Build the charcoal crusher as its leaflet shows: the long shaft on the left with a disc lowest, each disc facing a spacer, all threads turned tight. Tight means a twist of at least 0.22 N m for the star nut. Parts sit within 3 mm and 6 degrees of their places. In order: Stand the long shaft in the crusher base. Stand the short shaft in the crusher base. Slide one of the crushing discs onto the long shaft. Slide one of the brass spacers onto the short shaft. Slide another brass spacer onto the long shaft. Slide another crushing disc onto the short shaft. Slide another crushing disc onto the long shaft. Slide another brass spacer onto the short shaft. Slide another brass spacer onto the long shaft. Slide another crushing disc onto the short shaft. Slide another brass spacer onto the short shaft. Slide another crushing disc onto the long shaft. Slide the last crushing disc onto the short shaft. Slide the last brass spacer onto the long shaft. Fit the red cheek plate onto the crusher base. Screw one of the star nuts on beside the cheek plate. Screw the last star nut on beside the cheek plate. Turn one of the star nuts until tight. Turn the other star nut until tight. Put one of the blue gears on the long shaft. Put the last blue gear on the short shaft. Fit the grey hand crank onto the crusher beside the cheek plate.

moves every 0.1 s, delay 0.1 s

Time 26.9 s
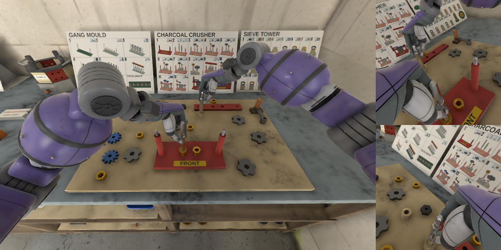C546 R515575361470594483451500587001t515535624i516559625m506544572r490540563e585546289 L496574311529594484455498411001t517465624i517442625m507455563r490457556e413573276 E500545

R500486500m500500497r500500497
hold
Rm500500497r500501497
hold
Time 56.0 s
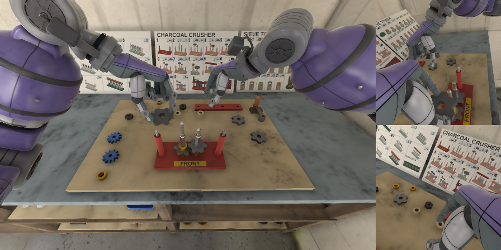C546 R517561340465594495487501599021t515522624i515572625m507543574r490540566e600539280 L486551311519594471417499444024t515481624i515427625m507456563r490458556e410558283 E500545

R515524543500533499500 L527500500500504500500
R514525542500532499500e479506514 L517506500500503500500
R514525543501533499500 L509509500500502499500
R514524543501533499500 L503507500
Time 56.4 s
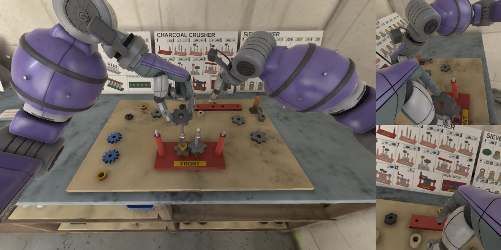C546 R524571359468594511535501594021t515522624i515572625m507543574r490540566e592543285 L496552311517594470414499448024t515481624i515427625m507456563r490458556e419558288 E500545

R513525542500532499500
R513524542500532499500
R512523539500530499500
R510519532500524499500e459498514
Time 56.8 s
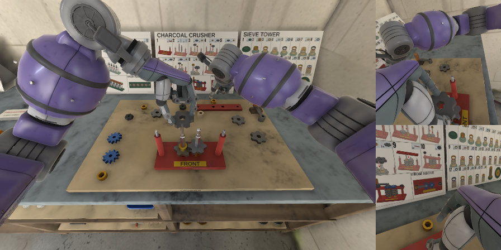C546 R530580378477594525574501567021t515522624i515572625m507543574r490540566e577546293 L496554311518594470414500449024t515481624i515427625m507456563r490458556e419559288 E500545

R507514523500518499500
R503507511
R500503502501503500500
R500501500
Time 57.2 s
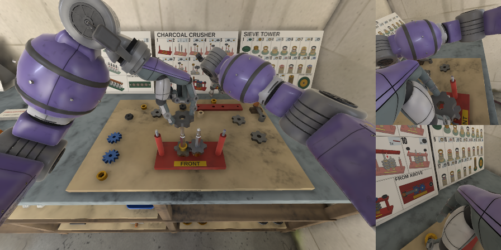C546 R533585387483594529587501549021t515522624i515572625m507543574r490540566e563544298 L496553311518594470414500449024t515481624i515427625m507456563r490458556e419559288 E500545

hold
R499503500 L499500500500501501500
R498509499 L499502500
R498515498 L499506500
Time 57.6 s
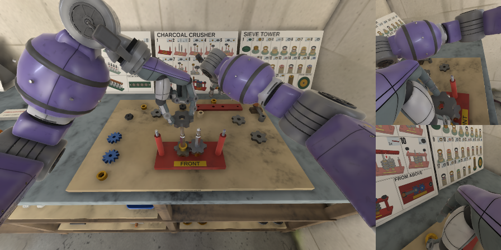C546 R533586387483594530587500549021t515522624i515572625m507543574r490540566e562545298 L496554311517594470414499449024t515481624i515427625m507456563r490458556e419559288 E500545

R498518499 L499514500
R499517500500499500500t500502500i501497500 L499520500t502488498m500499499r500499500
R500514500t500507500i501492500 L499524500
R501509500t500511500i501489500 L500524500
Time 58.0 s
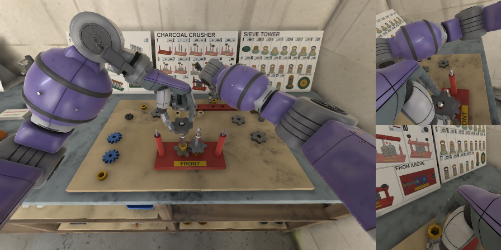C546 R532593386483594529587500550019t515523624i515570625m507543574r490540566e562548297 L496560311517594469414499449024t515481624i515427625m507455563r490457556e418562286 E500545

R500505500t499500500i500499500 L500520500
Rt500504499i500496498m500500499r500500499 L500515500
Rt500508498i501492497m500500497r500500497 L500514501
Rt500510497i501489497 L500515501
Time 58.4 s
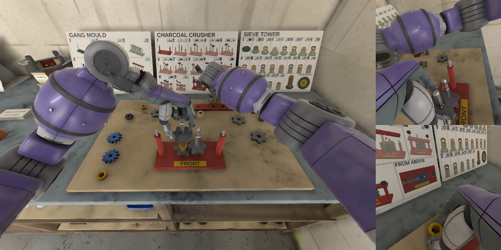C546 R533594387483594530587500550012t516527624i515565625m507543574r490540565e562550297 L496569311517594469414499449024t515481624i515427625m506455562r490457556e416567282 E500545

Rt500511498m500500497r500500497 L500519500
R501500500m500500497r500500497 L500522500
R501492500m500500497 L500519500
R500484500t500511497m500500497r500500497 L500513500
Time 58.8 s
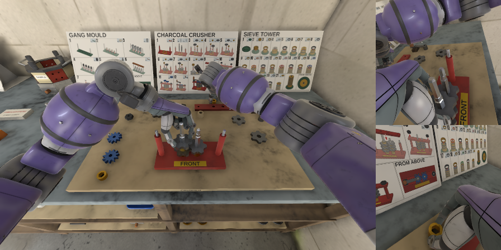C546 R533594386483594529587501550011t515528624i515564625m507544570r490540561e562550297 L496577311517594469414499449024t515481624i515427625m506455562r490457556e415571279 E500545

R500481500t500509498i501492498m500500497r500501497 L500506500
R500483500t500505499i501495499m500500497
R500491500t500503499i501496499r500501499
R499497500m500501499r500501500
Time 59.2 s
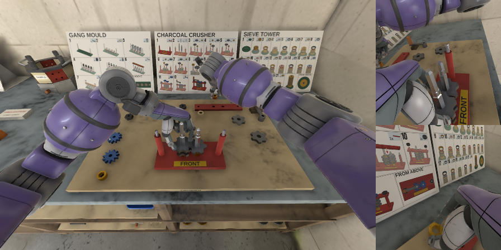C546 R533587386483594530587500550011t515528624i515565625m507544566r490541558e562547297 L496580311517594469414499449024t515481624i515427625m506455562r490457556e415573277 E500545

hold
Ri500497499m500500501
R500498499 Lt500491499i501508499
R500491497500495500500e510494499 Lt500497500i500503500
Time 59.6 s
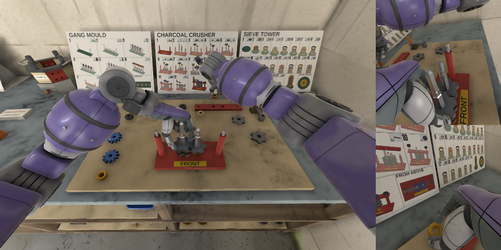C546 R532587386483594529587500550012t515527624i515565625m507544566r490542558e562546297 L496580311517594469414499449024t515481624i515427625m506455562r490457556e415573277 E500545

R499483493500489500500 L500499500t500501500i500499500
R495479484500483500500t501505499i501495499r500500501 Lt500501500i500499500
R492480474499478500500i501496499 L500498500t500502500i500498500
R491483468499477500500i501495499 L500487500t500502500i500498500
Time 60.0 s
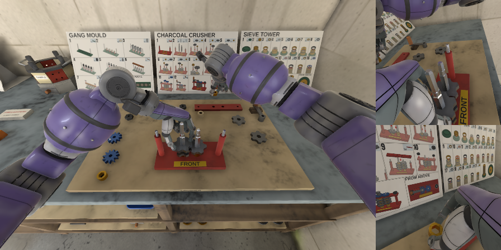C546 R531580381478594526576500566012t515528624i515565625m507544566r490542558e570544296 L496580311517594469414499449027t515482624i515425625m506455562r490457556e415573277 E500545

R490486465500476500500t500506499i500494499e534499486 L500475500t500503500i500497500
R489488464500475500500t500508499i500493499m500501499r500501499e532498485 L500463500m500501504r500501503
R488489462499475501500t500509498i501492498m500501498r500501498e529497485 L500454500500499500500t500496500i500503500m500502512r500503510
R488489463499475501500t501510497i502490497m500501498e526497485 L499450502500495500500t500494500i500505500
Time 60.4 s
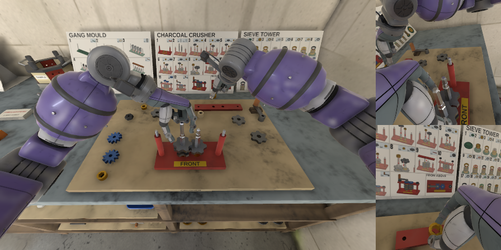C546 R526573365471594516547499588011t515528624i515565625m507544565r490542558e585544290 L496567311517594470414499449031t515485624i515422625m507456565r490458558e416568281 E500545

R488489464499475500500t501510497i502489497m500500498r500500498e522497486 L497453506500490500500
R488490464499475500500e519497487 L492462517500487500500i501503500
R488490464499476501500e516497488 L487476529500485500500t500493499i501507499m500499498r500500499
R487489463499475501500e516496488 L484495537500484500500t500499500i500501500m500499500r500500501
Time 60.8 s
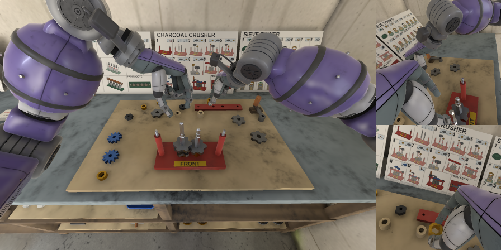C546 R521569349467594504513500599011t515529624i516565625m507545563r490543556e595543284 L493549317521594473423499436021t515479624i515428625m507457574r490460566e418557288 E500545

R487489463499475501500 L482512539501485500500t500496499i500505499m500500499r500500499
R487490464499476500500 L482521539501485500500t500502500i500497500m500500501r500500501
R487489464500475500500 L481524540500484500500i500498500
R487489464500475501500 L482525540500484500500
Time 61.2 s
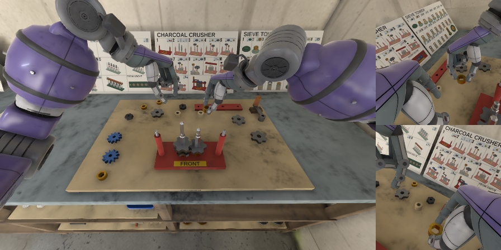C546 R515564333468594492476500597011t515529624i516565625m507545563r490543556e601541279 L486554334527594479440499420018t515476624i516430625m507456573r490460566e415556287 E500545

R487489464499475501500 L483525540501484501500
R487490466499477500500 L483524539501485501500
R488491469499479500500 L483525539501485500500
R491495476499483500500e500497501 L482525539501484500500
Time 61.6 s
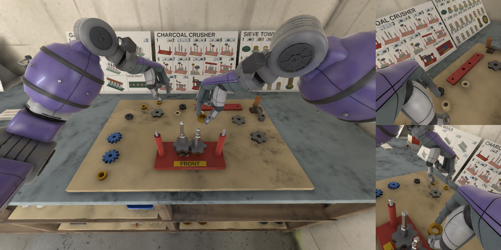C546 R510560317473594481444500583011t515529624i515565625m507545563r490543556e602540278 L479564351531594485460499408020t515478624i516428625m507456574r490460566e415558286 E500545

R495498485499489500500 L483525539501484501500
R498500492t501509498i501491498r500501500 L484525539501484501500
Rt500505499i500495499 L483524540501484500500
Rt500503499i500496499m500500501r500500501 L483524539501484500500
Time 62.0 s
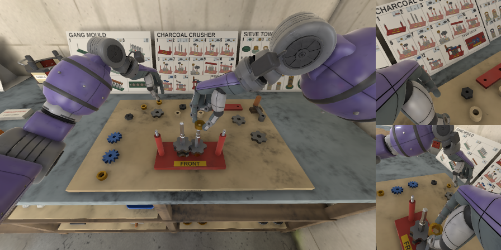C546 R508559311476594477433501574011t515529624i515565625m507545563r490543556e602539278 L471575369533594493483499402020t515478624i516428625m507456574r490460566e418560287 E500545

R500500501500500501500m500500502r500499502 L485523536501485501500
L488519529501488501500
R500500500m500500502r500499502 L492513521501492500500
L496506511501496500500
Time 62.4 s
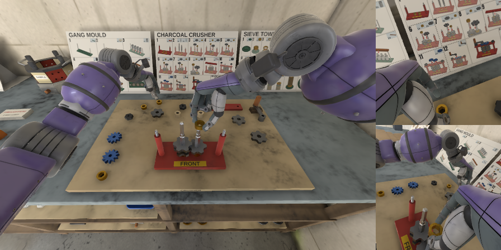C546 R508559311475594477433500574012t515528624i515565625m507544565r490542558e602540278 L465583383534594500502499400020t515478624i516428625m507456574r490460566e424559290 E500545

hold
hold
hold
R499503501500496501500 L501508500500499500500
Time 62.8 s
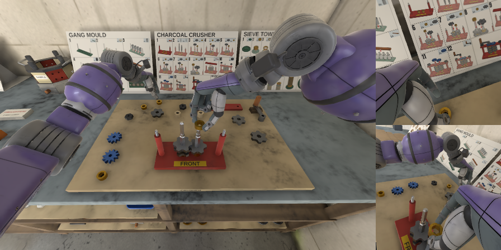C546 R508559311475594477433500574012t515528624i515565625m507544566r490542559e602540278 L464584385534594501504500400020t515478624i516428625m507456574r490460566e426558291 E500545

R499508501500494502500 L501517501
R499514501500496501500 L501520501
R500519500 L501517500t500498500i500501500
R500518500 L500513499t500493500i500506500
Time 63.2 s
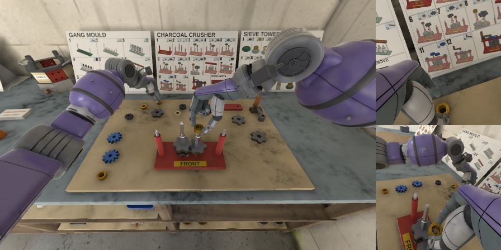C546 R507563311475594475429499570012t515528624i515565625m507544566r490542559e602542277 L465591385534594501505500400020t515478624i516428625m507456574r490460566e427561290 E500545

R500515500 L500509500t500489501i500510501
R500514500 L500505500t500494501i500508501
R500516500 Lt500498499i500502499r500500499
R501520500 Lt501494497i501506497m500500497r500500497
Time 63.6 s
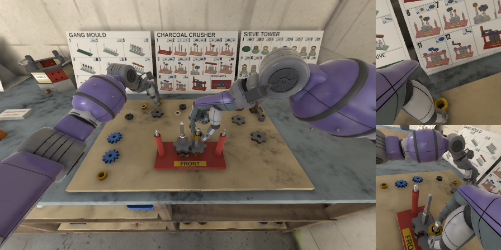C546 R507570311475594475429499570012t515528624i515565625m507544566r490542559e603546276 L465594385534594502505500400011t515472625i515434626m507456574r490460566e427563290 E500545

R501523500 Lt501490496i501509496
R500519500 Lm500500497r500500497
R500513500 L500498500t500489498i501510498m500500497r500500497
R500507500 L500491500m500500497r500500497
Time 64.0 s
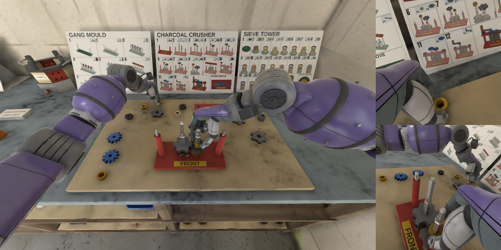C546 R507579311475594475429499570012t515528624i515565625m507544566r490542559e603550274 L465594385534594501505500400010t515471624i515435625m507456571r490460563e427563289 E500545

L500483500m500500497r500500497
Rt500506499i501495499 L500481500t501490497i502511497m500500497r500500497
L500484501
L500491500m500500497r500499498
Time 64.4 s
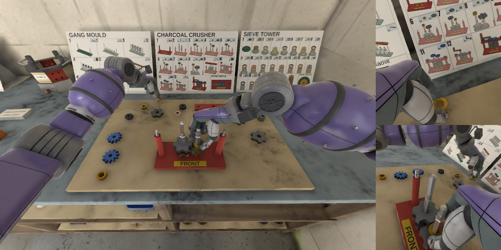C546 R507580311475594475429499570012t515528624i515565625m507544566r490542559e603551274 L465588385534594502505500400010t515470624i515434625m507456567r490460559e427561290 E500545

Rt500507499i501493499m499500499r500500499
Rt500508498i501492498r500501498
Rt500510498i501491498m500500498 Li501510497m500499498r500499499
Rt500508498i501493498 L500498500
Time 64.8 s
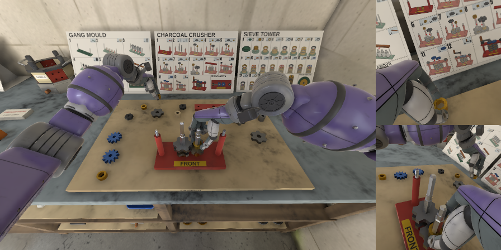C546 R507580311475594475429499570011t515528624i515564625m506544565r490542557e603551274 L465586385534594502505500400010t515471624i516435625m507456564r490459557e426560291 E500545

R500500500t500503500i500498500m501500500r500499501 L501486499500503500500
Rt500499500i500501500m500500501 L503473495500507500500r500499499
Rt500498500i500502500 L507465485500510500500e490487500
R500498500t500498500i500502500 L511463474500512500500
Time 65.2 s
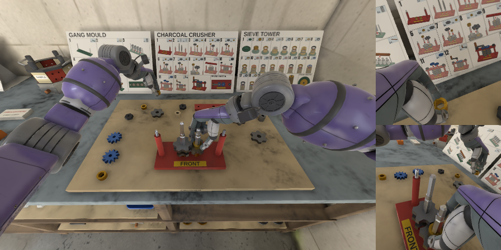C546 R507580311475594475429499570013t515527624i515566626m507544565r490542558e603551274 L466579383534594499498500400010t515471624i515435625m507455563r490458556e426557291 E500545

R500487500t500497500i500502500 L515469463500514500500
R500473500i500503500m500500501r500500501 L518479457500514499500
R500460501t500492500i500508500m500499505r500499504e499480508 L520484453499514499500
R503456503500502500500t500488500i500512500m500500506r500499505e500477507 L520487453499514500500
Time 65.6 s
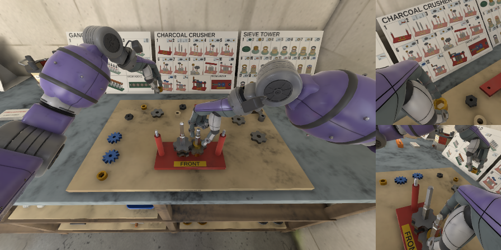C546 R508572311475594475429499570017t515524624i515569626m507544565r490542559e603548275 L473566366533594494478501402010t515471624i515435625m507455563r490457556e419557289 E500545

R515466513500505500500t500490500m500500506r500499505 L520489453499514500500
R527481524500506500500m500500504r500500504 L521489453499513499500
R534498530500507500500m500500503r500500503 L522488453499514499500
R536511532500508499500 L522487452499514500500
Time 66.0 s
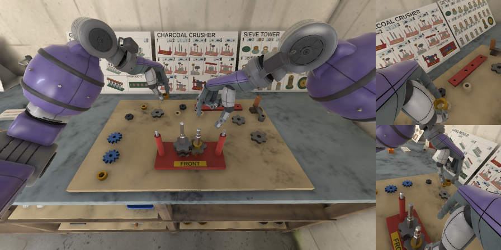C546 R516560319473594478434499575033t515514624i515580626m507544573r490541565e605541275 L481561346532594487459501409010t515471624i515435625m507455563r490457556e415560285 E500545

R535518532500508499500 L521488453499514500500
R536520532500507499500 L520488452499514499500
R536521531500507500500 L521488452499514499500
R535520531500508500500 L520489455499513499500
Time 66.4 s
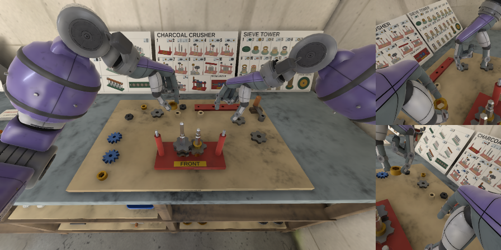C546 R531567332471594480443500582034t515513624i515580626m507544574r490541566e608543271 L490556325528594481442501419010t515471624i515435625m507455563r490457556e415561285 E500545

R535520531500508499500e502502497 L516493465499510500500
R534520531500508499500e500501500 L511497476499507500500
R533521529501507499500 L506499488
R530523526501507499500
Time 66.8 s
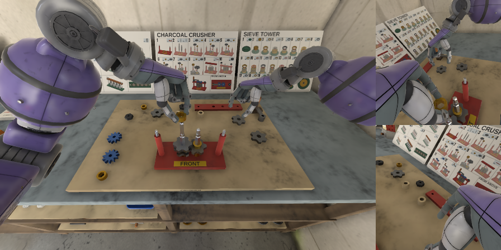C546 R546576346469594483453501588034t515513624i515580626m507544574r490541566e609544269 L496553311525594477432501427010t515471624i515435625m507455563r490457556e417561286 E500545

R522523520500506499500 L500500499500501500500
R512520512500504499500 L500500500
R505512505
hold
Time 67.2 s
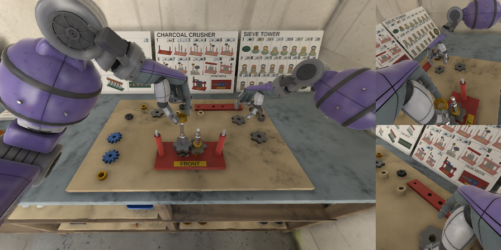C546 R555585353469594485460501591034t515513624i515580626m507544574r490541566e607548270 L496553311525594477431501428010t515471624i515435625m507455563r490457556e417561286 E500545

hold
R500499500500501500500
hold
hold
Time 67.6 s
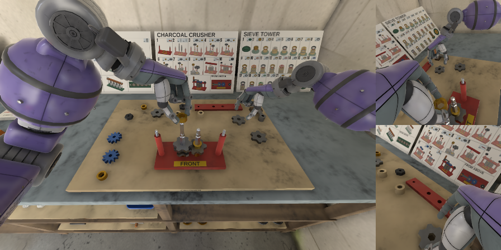C546 R555586354469594486460501592034t515513624i515580626m507544574r490541566e607548270 L496553311525594477431501428010t515471624i515435625m507455563r490457556e417561286 E500545

R499508499 L500504500
R499516499501499501500 L499509500499501501500
R499519500 L499516500
R500517500t500503500i500497500 L500523500
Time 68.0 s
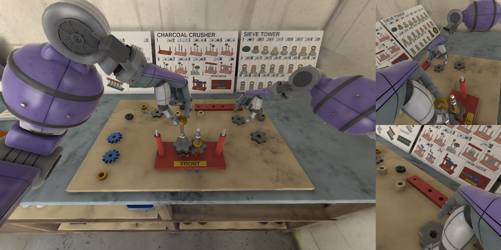C546 R555590353469594486460500592034t515513624i515580626m507544574r490541566e607549269 L496556311524594476430499428010t515471624i515435625m507455563r490457556e417562285 E500545

R500513500t500509500i500492500 L500527500
R500508500t500502500i500497500 L500525500
R500504500t500506499i500495499m500500499r500500499 L500520499
Rt501509499i501492499m500500497r500500497 L500516500
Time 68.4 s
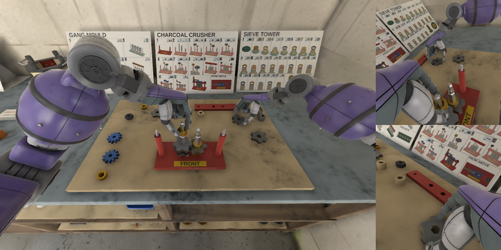C546 R555594354468594486460500591027t515518624i515576626m507544574r490541566e607552269 L496566311524594475430499428010t515471624i515435625m507455563r490457556e415568281 E500545

Rt500512498i501489498 L500518501
Rm500500497r500500497 L500521501
Rt500513498i501489498m500500497r500500497 L500519500
R500501500m500500497 L500514500
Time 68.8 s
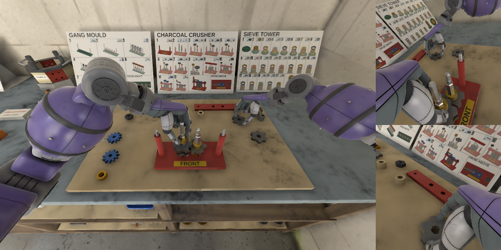C546 R555594353469594486460500591024t516519624i515573625m507544570r490541562e607552269 L496575311524594475430499428010t515471624i515435625m507455563r490457556e413572277 E500545

R500494500m500500497r500500497 L500508500
R500486500m500500497
R500481500m500500497r500501497
R500483500
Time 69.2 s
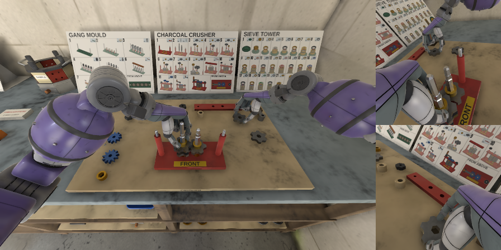C546 R555591353469594486460500592024t515520624i515573625m507544566r490541559e607551269 L496577311524594475430499428010t515471624i515435625m507455563r490457556e413574275 E500545

R500489500m500500497r500501498
hold
Rt502512498m500501498r500501499
hold
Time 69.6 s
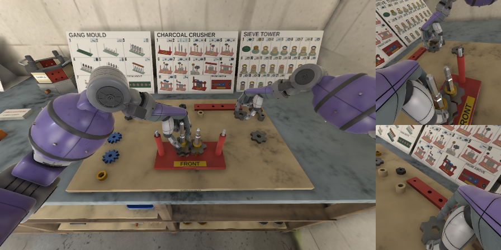C546 R555587353469594486460500591024t515520624i515573625m507544563r490542557e607549269 L496577311524594475430499428010t515471624i515435625m507455563r490457556e413574275 E500545

R499498500 Lt500492498i501507498
R495493496500498500500 L500500500t500497499i500503499
R489486491500495500500e501492502 L500499500t500501500i500499500
R482482484500492500500 Lt500501500i500499500
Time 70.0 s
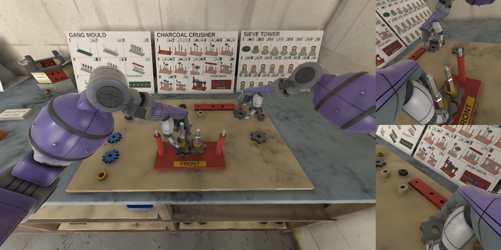C546 R553585352469594485458500591024t515520624i515573625m507545562r490543556e607549269 L496577311524594475430499428011t515471624i515434625m507455563r490457556e413574275 E500545

R476480479499491500500 L500498500t500502500i500498500
R472480476499490500500 L500487500t500502500i500498500
R471480475499489500500 L500473500t500502500i500498500
R472480475500489500500 L500461500t500504500i500498500m500501503r500501503
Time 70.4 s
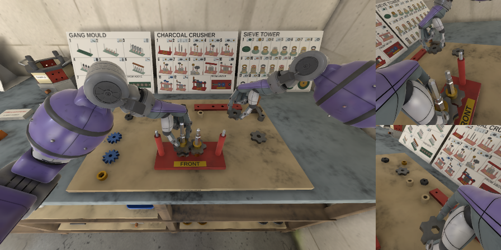C546 R542577343472594481445501584024t516520624i515573625m507545562r490543556e608546270 L496573311524594476430499428015t515474624i515432625m507455563r490457556e413573276 E500545

R472481475500490501500 L499454500500501500500i500498500m500501506r500502506
R471481474499490501500 L495451499500507500500t500503500i500498500r500503507
R471480475499489500500 L489456496500512500500m499500506r500501506
R471481476500489500500e493492510 L475474493500514500500m499500506r500500504
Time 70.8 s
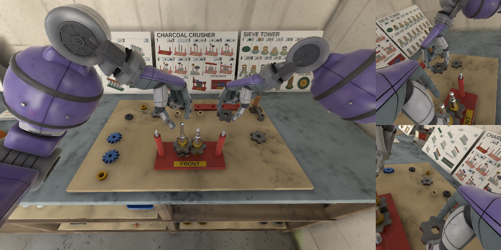C546 R530568331475594476433501574024t516520624i515573625m507545562r490543556e607545272 L494554310523594474425500433019t515477624i515429625m507456568r490460562e416562285 E500545

R471481475499490500500 L463495490500515500500m500500502
R471481475499490500500 L459514488500516499500m500500502r500500502
R471482475500490501500 L461525488499516500500m500500502
R471485475500490501500 L462529489499515500500e468506469
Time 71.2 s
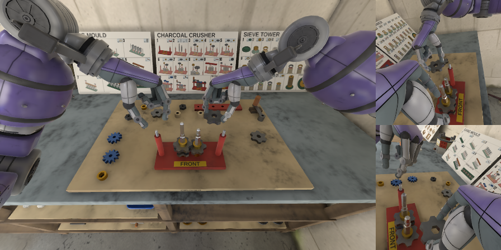C546 R517560320479594472422501563024t516520624i515573625m507545562r490543556e603542276 L479554306517594470412500452020t515478624i515428625m506456572r490460566e409561281 E500545

R474490477499490500500 L461530489500515500500e468502468
R482500484499493500500 L461529488500515501500
R490508492500496500500 L463529489500515501500
R496507497 L463530489500516500500e478496472
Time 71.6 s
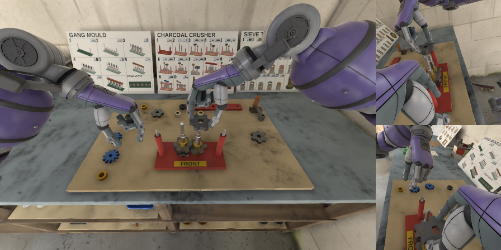C546 R508558312482594470415501552024t516520624i515573625m507545562r490543556e598541281 L461566300509594467404500473020t515478624i515428625m506457574r490460566e397564267 E500545

L462530488500516500500e479492473
L462529488500515501500e484495477
L465527489500514501500e485491480
L472522492500511500500e488490485
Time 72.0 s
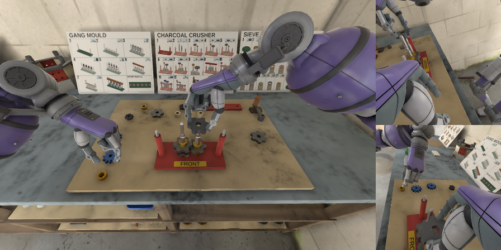C546 R507559311483594469414501552024t516520624i515573625m507545562r490543556e598542282 L445579295501594465400500496020t515478624i515428625m506457574r490460566e388562256 E500545

L479516494500508500500
L489509496500505501500
L497502499
hold
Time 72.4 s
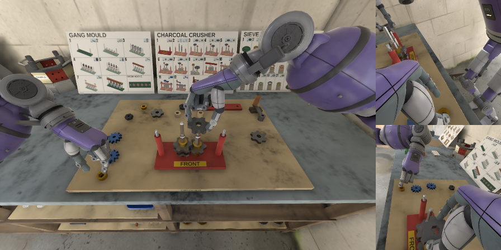C546 R507559311483594469414501552024t516520624i515573625m507545562r490543556e598542281 L437585293498594466400500506020t515478624i515428625m506457574r490460566e385560251 E500545

R500500500
R500501500 L500502500
R500504500500499501500 L500512501
R501508500501498501500 L500521501t500498500i500501500
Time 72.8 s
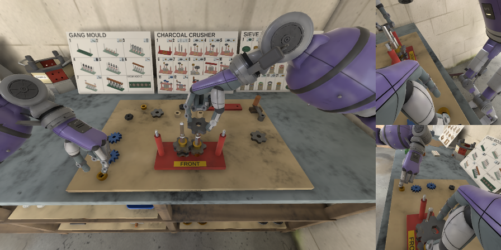C546 R507559311483594469414501552024t516520624i515573625m507545562r490543556e598542281 L437586293497594466400500506020t515478624i515428625m506457574r490460566e385560251 E500545

R501515500 L500521501t500493500i500507500
R500520500 L500516500501500500500t500489500i500511500
R500519500 L500508500t500499500i500504500
R500515500 Lt501497499i501503499m500500499r500500499
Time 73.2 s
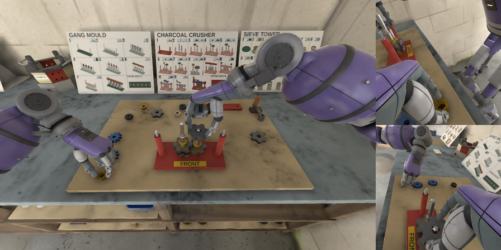C546 R507567311482594470414500550024t516520624i515573625m507545562r490543556e598545280 L437594293498594466400500507011t515472624i515434626m506457574r490460566e385562249 E500545

R500516500 L500501500t501492498i501507498m500500497r500500497
R500520499e502506496 Lt501489497i501509497
R500519500e502505496 Lm500500497r500500497
R500515500 L500499500t500489497i501510497m500500497r500500497
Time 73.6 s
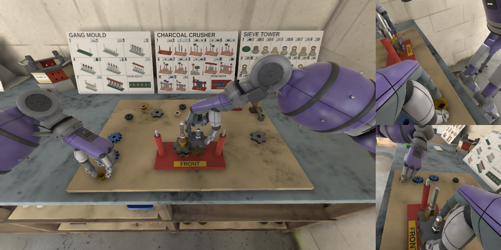C546 R507575311483594470414500550024t516520624i515573625m507545562r490543556e599549278 L437594294498594466400500506010t515471624i515435625m506456571r490460564e385562249 E500545

R500508500 L500491500m500500497r500500497
L500483500m500500497r500500497
L500482500
L500484500t501490498m500500497r500499497
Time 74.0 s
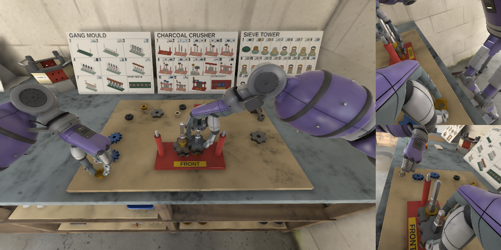C546 R507578311482594470414500550024t516520624i515573625m507545562r490543556e599550278 L437590294497594466400500506010t515471624i515435625m506456568r490460560e385561250 E500545

L500490500
Lm500500497r500499498
hold
Lt501489497m500499498r500499499
